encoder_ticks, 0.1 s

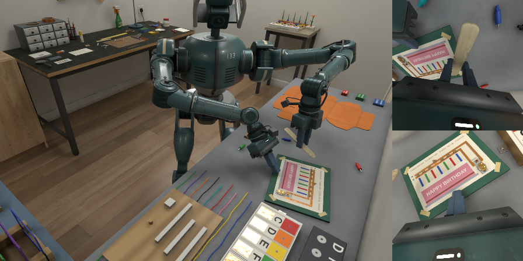R joints 88 -2 -100 81 -125 49 -123, 521 187 24, 50 47 -73, 67 -74 -1, 0. L joints 124 57 -123 109 99 -79 -101, 451 293 85, 10 6 -99, -53 85 0, 23. Torso joints 266. Base. Camera 1166 -132 635, -82 5 -57, 4 100 3
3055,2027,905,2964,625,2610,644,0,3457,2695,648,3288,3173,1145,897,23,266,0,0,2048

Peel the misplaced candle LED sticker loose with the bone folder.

3050,2023,902,2956,632,2610,638,0,3509,2768,636,3445,3115,1111,1041,0,264,0,0,2048
